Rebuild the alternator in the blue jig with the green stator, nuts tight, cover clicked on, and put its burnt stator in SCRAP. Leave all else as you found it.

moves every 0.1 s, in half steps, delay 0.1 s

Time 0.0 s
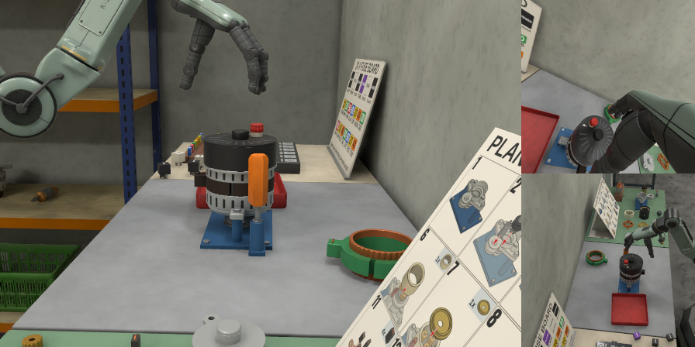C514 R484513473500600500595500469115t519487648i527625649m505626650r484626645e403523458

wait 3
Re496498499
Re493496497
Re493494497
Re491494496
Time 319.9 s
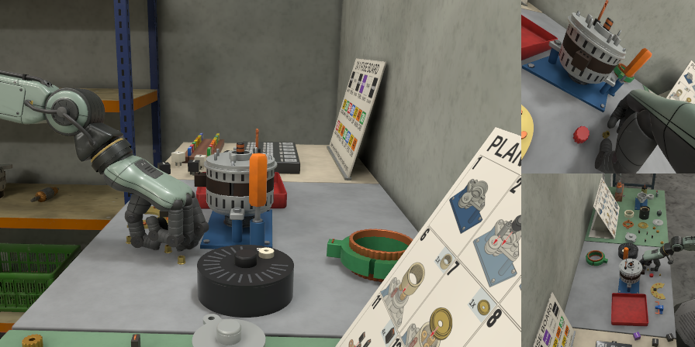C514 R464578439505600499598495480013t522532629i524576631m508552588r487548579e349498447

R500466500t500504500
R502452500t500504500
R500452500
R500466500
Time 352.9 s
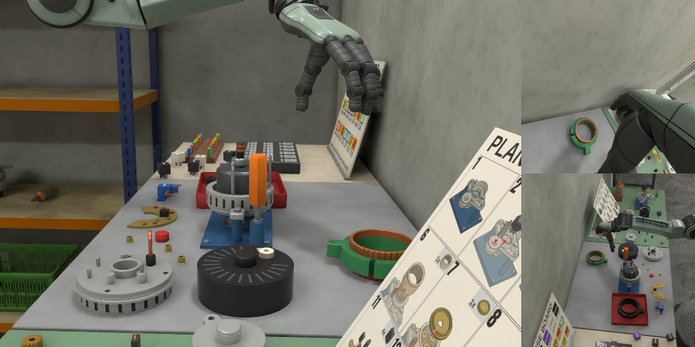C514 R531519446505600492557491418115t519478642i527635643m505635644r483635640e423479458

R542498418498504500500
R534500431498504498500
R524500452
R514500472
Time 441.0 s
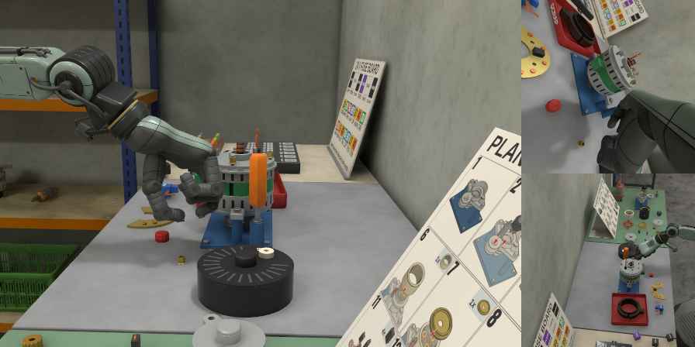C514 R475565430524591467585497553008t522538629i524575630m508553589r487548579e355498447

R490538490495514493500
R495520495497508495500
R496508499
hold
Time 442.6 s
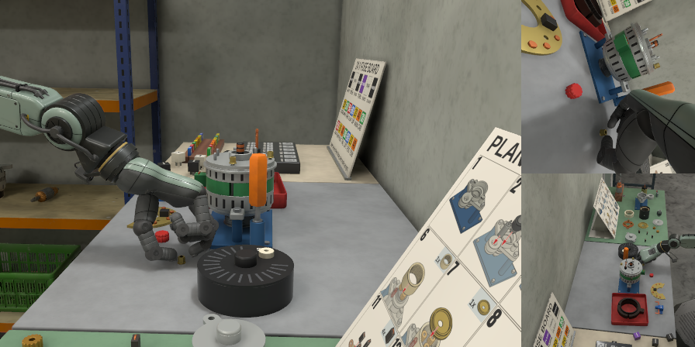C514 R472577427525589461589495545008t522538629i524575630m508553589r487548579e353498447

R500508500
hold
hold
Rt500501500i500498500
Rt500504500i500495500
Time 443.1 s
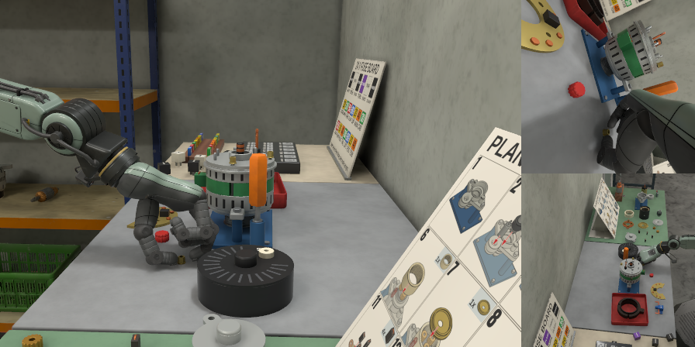C514 R473579427525589462589495545007t522538628i524575630m508553589r487548579e354498447

hold
Rt500503500i500495500
Rt500502500i501495500
Rt500502500i501495500
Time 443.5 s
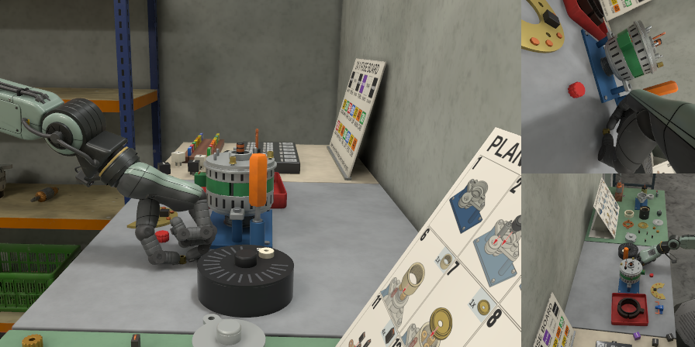C514 R473579427525589462589495545001t522542629i524570631m508553589r487548579e354498447

Rt500498500i500499500
Rt500501499i500499499
Rt501504498i501497498m500500496r500500497
Rt501506497i501496497r500500496
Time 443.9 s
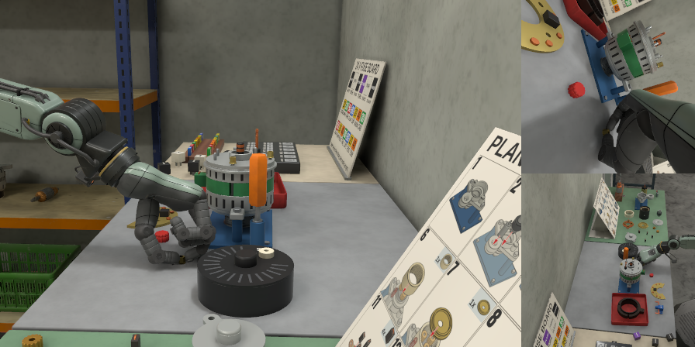C514 R473579427525589462589495545000t522541628i525568630m508553589r487548579e354498447

Rm500500496
Rt500503499i500497499m500500496r500500497
R500500500t500501500i500498500m500500496r500500497
Rm500500496r500500497
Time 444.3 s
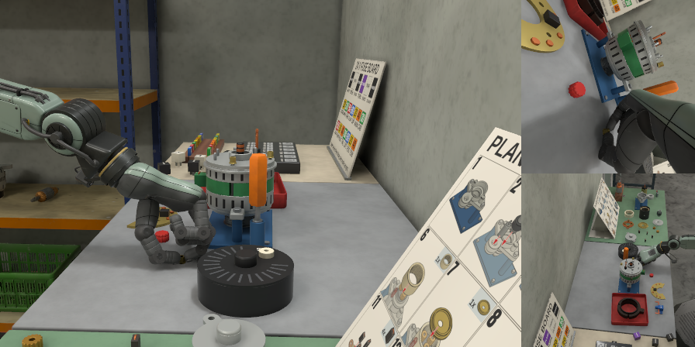C514 R472579427525589462589495545000t522543628i525567630m508553583r487549574e354498447

Rr500501498
hold
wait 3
R500492500m500500501
R502478502i500499500
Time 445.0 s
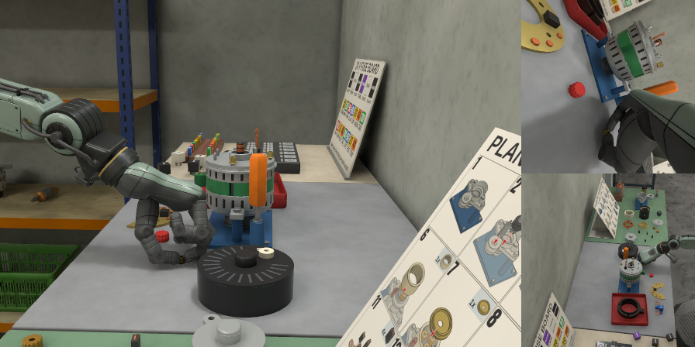C514 R472579427525589462589495545000t522542628i525567630m508553580r487549572e354498447

R504460509m500500502r500500501
R507446518
R509426526
R512412533
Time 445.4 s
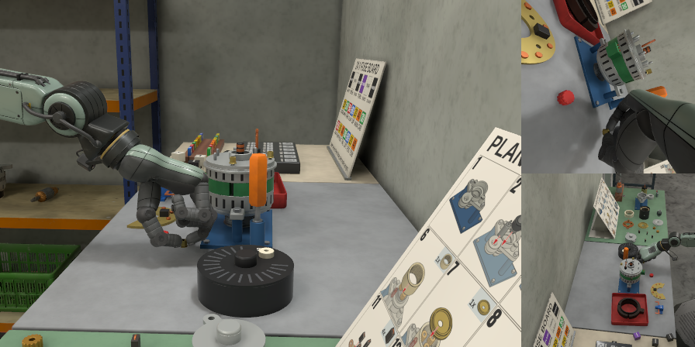C514 R473571429525589461589495545000t522542628i524568631m508553582r487549573e352498447

R514406535
R514406535
R514408535
R514414535t500502500i500497499
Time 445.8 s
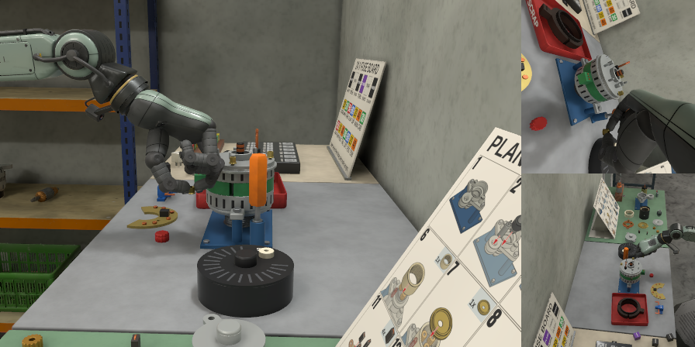C514 R476551437525589461589494545000t522542628i524568631m508553582r487549573e351498447

R518432544
R522456557t501503499m500500499r500500499
R528482575
R532500588
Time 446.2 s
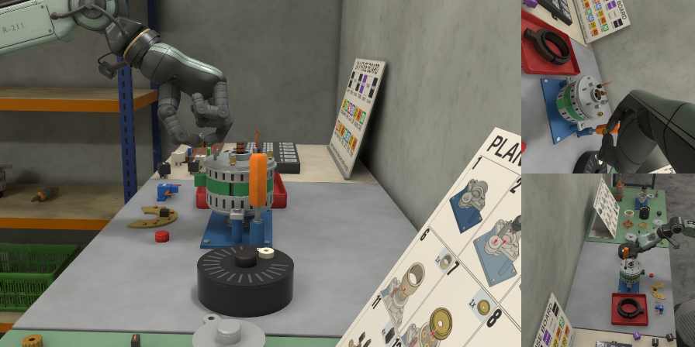C514 R480536447525589461589495545000t522542629i525567631m508553582r487549573e356498447

R535508594
R535510594t500502499m500500501r500500501
R531510583
R525508570
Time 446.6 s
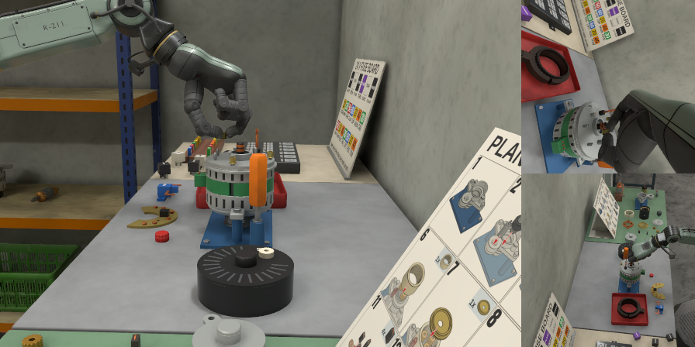C514 R487537467524589461589495544000t523542629i525567631m508553581r487549572e366498449

R515512548t500503499
R509516528m500500499
R504520513
R502518502t500502499
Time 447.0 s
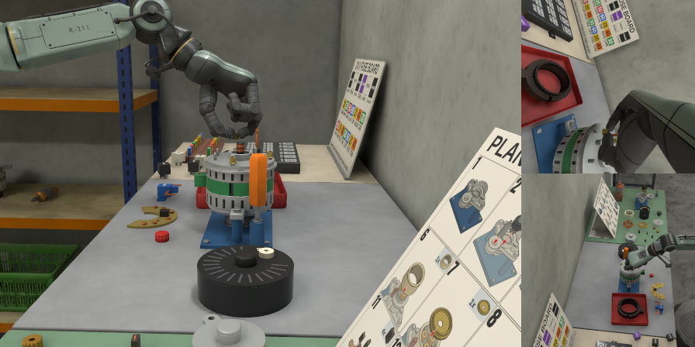C514 R491539478524589461589495545000t522542629i525567631m508553582r487549573e372497453

Rm500500501
R498504498
hold
hold
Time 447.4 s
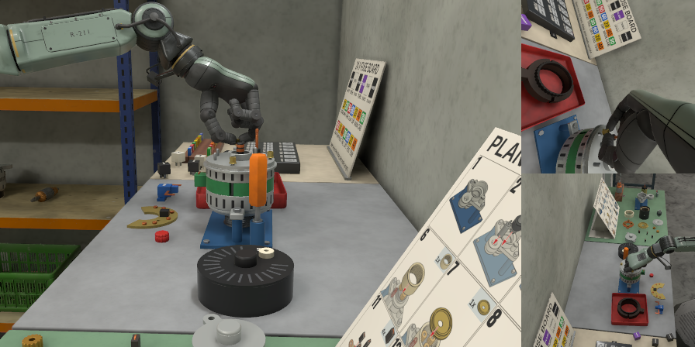C514 R491542479525589461589495545000t522542629i525567631m509553582r487549573e372497453

hold
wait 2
R500504498
R501506496
R501508496
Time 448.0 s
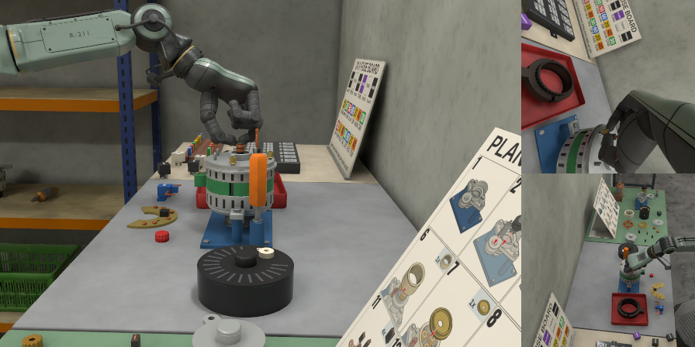C514 R491543478525589461589495545000t522542629i525567631m509553582r487549573e372497453

R500508500
hold
R499502504
R500502502
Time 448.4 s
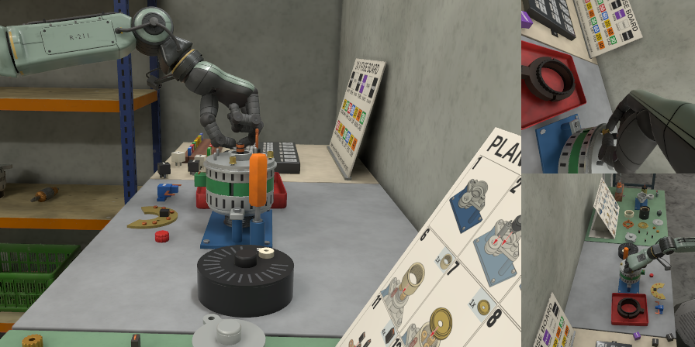C514 R491544478525589461589495545000t522542629i525567631m509553582r487549573e372497453

R502502498
hold
R501500496
R498500498
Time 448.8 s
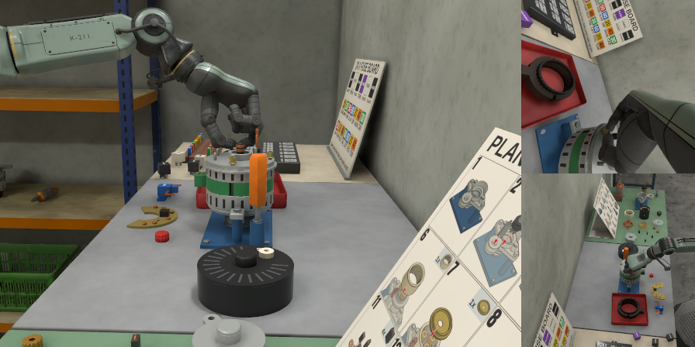C514 R492544478525589461589495545000t522542629i525567631m509553582r487549573e372497453

R496500499
R496502501
R498502502
R500504502
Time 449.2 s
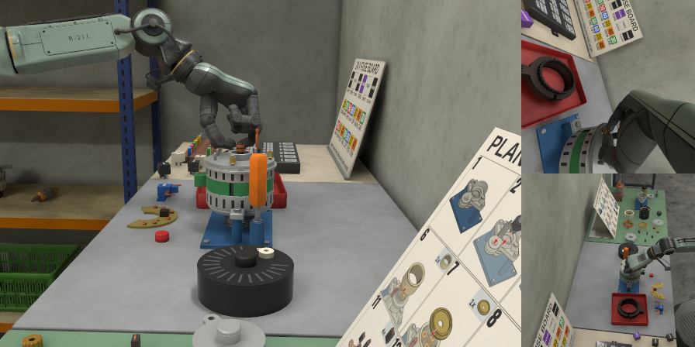C514 R491544478525589461589495545000t522543628i524568631m509553582r487549573e371497453

R502504500
hold
hold
R500498500
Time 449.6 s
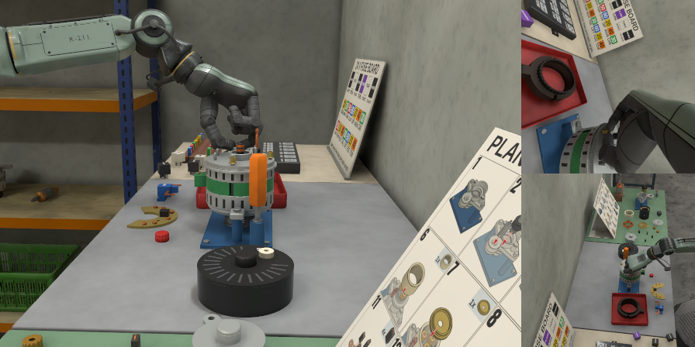C514 R491545478525589462589495545000t522542628i525567631m509553582r487549573e372497453

R500494500
R500490500
R500490500
R500492500i501497498
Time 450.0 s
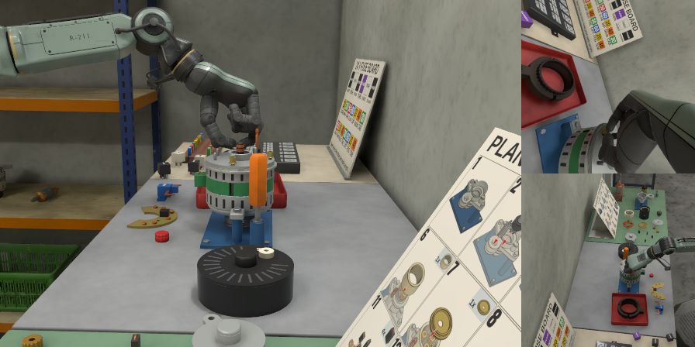C514 R491544478525589461589495545000t522543628i525567631m509553582r487549573e372497453

hold
Rt500502500
hold
Rt500501500i500499500
hold
Rt500499500i500501500
hold
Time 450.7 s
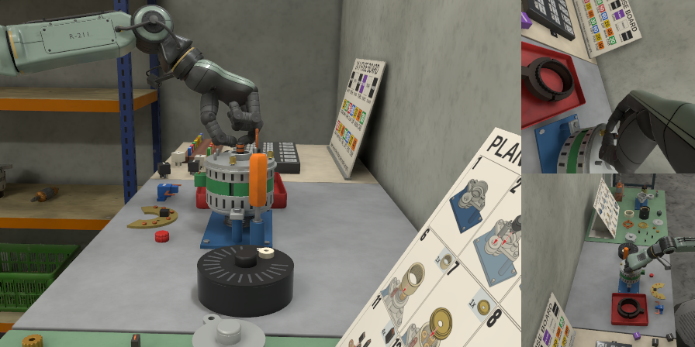C514 R491543478525589461589495545000t522543629i525567630m509553582r487549573e372497453

Rt500498500i500502500
Rt500495500i499506500m500500503r500499503
Rt500494500i499508500m500500505r500499505
Rt500496500i499506500m499500505r500499505
Rm499500504
Rr500500502
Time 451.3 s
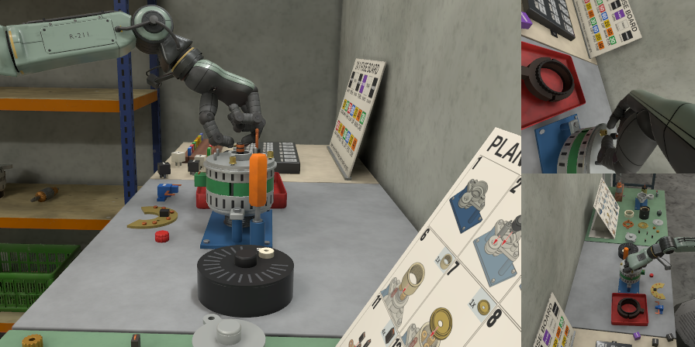C514 R491543478525589461589495545007t522538628i524574630m508553587r487548577e372497453

R500498500
R500490500m500500501
R500484500
R501480496
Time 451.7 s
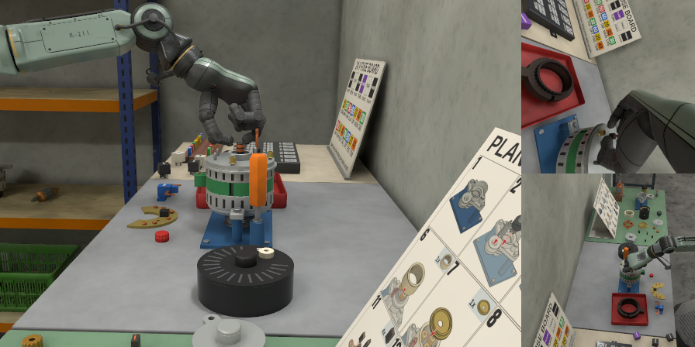C514 R491542478525589461589495545008t522537628i524575630m508552589r487548579e372497453

R502474488
R508460469
R513450452
R518458440
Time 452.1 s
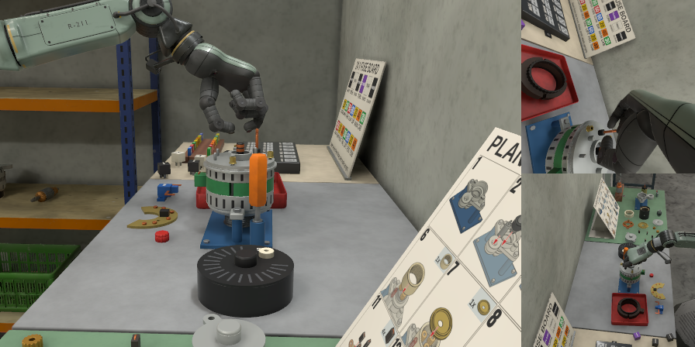C514 R493534473525589462589494545008t522537628i524575630m508552589r487548579e372497452

R518474438
R514488450
R508496469
R505500487
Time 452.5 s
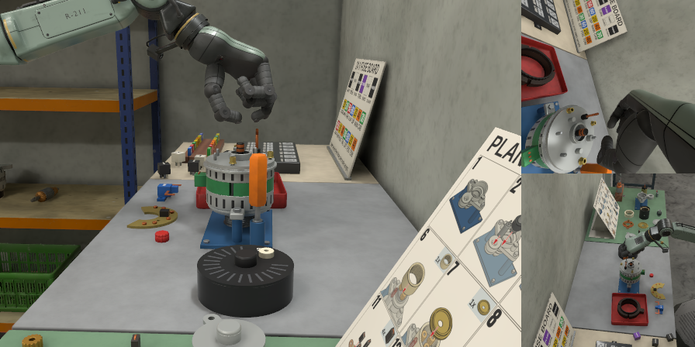C514 R496529462525589462589495545008t522537628i524575630m508552589r487548579e374497450

hold
hold
hold
Rt500499502i499502503m500500501
Rt501492510i498512513m500501511
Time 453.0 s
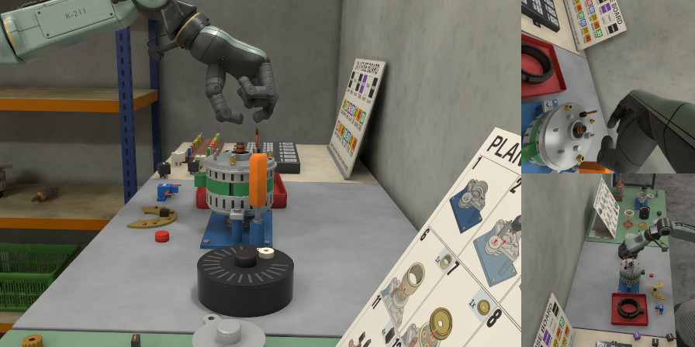C514 R496529461525589462589495545008t522537628i524575630m508552589r487548579e374496450

Rt500476519i500528519m498517540
Rt501459517i504540514m499543554
Rt500464508i507534504m501566543
Rt497477500i507515500m502548518
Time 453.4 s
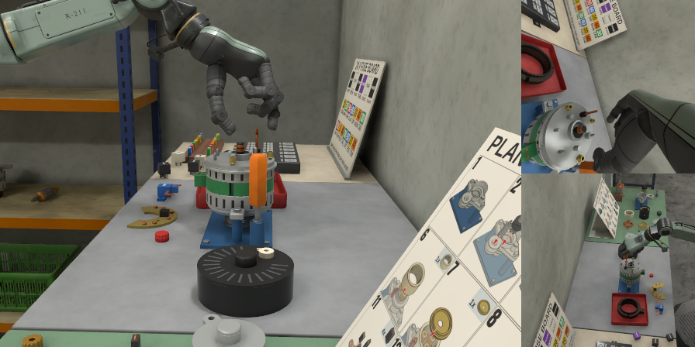C514 R496529461525589461589495545057t523512648i523606651m506569632r487548579e374496450

Rt497489498i504507499m502529502
Rm501512499
hold
Rm500503500
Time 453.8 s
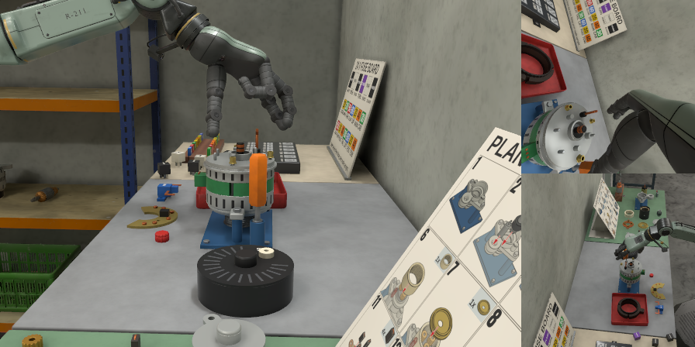C514 R496529461525589461589495545115t520487648i530624650m508623650r487548579e374496450

R501500494504502501500t500504501i501497500m500495500
R503498484507508503500t500508501i501494500m500491500
R506494471513516505500t500510501i500492500m500488500
R508492459521522508500t499510500i500492499m500489500
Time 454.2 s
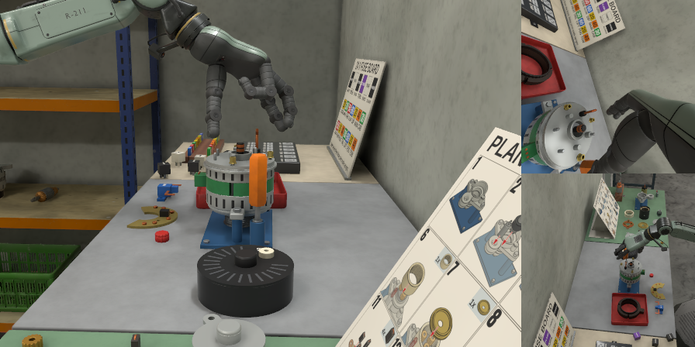C514 R496529459523590463590494542109t520491649i531619651m508620650r487548579e375496450

R511492451525524509500t499510500i500492499m500489500
R512492449525526509500t500510500i500491500m500490500
R509492451525526509500t500511500i500491500m500490500
R509490451523526508500t500511500i500490500m500489500
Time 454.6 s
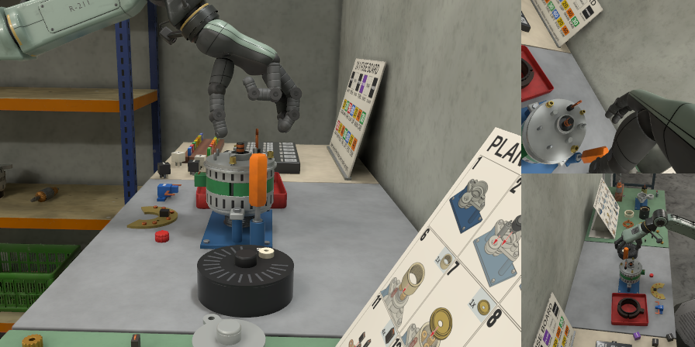C514 R498528450512597477597494524083t519504649i531607650m508605650r487548579e380495448

R509492451523526508500t500511500i500490500m500489500
R509492453523524508500t500510500i500489500m500490500
R508496461519520506500t500509500i500495500m500495500
R505496473511514504500t500502500i500495500m500497500
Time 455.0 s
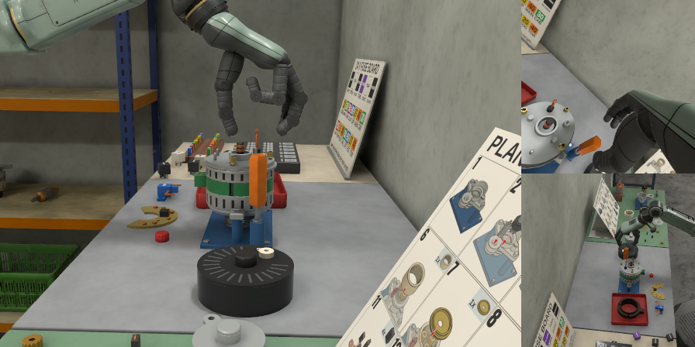C514 R499527440502600494600498505056t519518649i531594650m508592650r487548579e386494444

R501498484506508503500t500502500i500496500
Ri500498500
Rt500505499i500497499m500497499r500501497
R500500502500500500500t500502500i500499500m500499500r500500501
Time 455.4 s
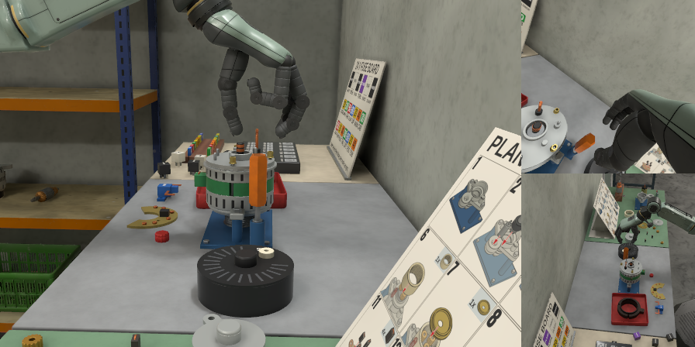C514 R500526436500600500600500497048t519522649i531589650m508589650r487548579e388493442

Rr500500501
Ri500501500
Rm500501500
hold
hold
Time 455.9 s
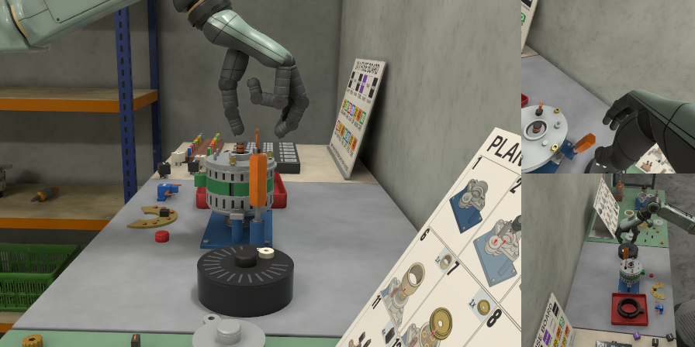C514 R500526436500600500600500497045t519524649i531588650m508588650r487549580e388493442

R501510506500502500500
R500522512500506500500
R499536516500508500500
R499546516500508500500
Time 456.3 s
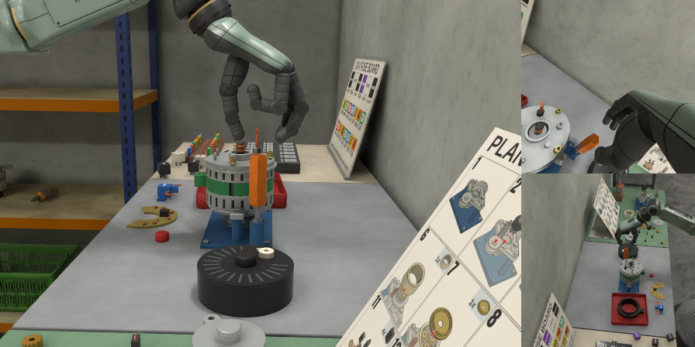C514 R500529438500600500600500494045t519524649i531588650m508588650r487549580e387493443

R498552510
R500550502
R500548500
R500546500
